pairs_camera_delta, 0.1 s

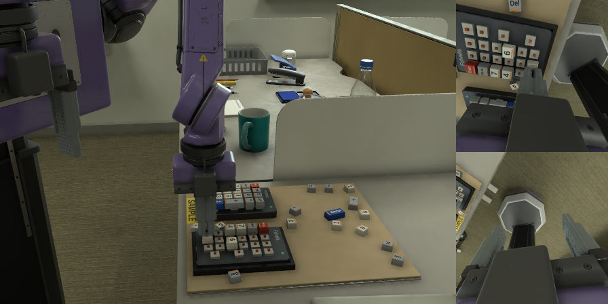R -206 9 465, 1 91 40, -57 34 -75, 94. L -36 120 752, 1 91 41, -100 4 -7, 4. Base. Camera 466, -1 -91 -40

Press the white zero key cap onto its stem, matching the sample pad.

R: position x=+2 y=+1 z=-1 rotation rx=+0.1 ry=+0.0 rz=+0.1 | L: position x=+1 y=+5 z=+2 rotation rx=+0.2 ry=-0.2 rz=+0.3 grip=+3 | base forward=+0 left=+0 turn_left=+0.0
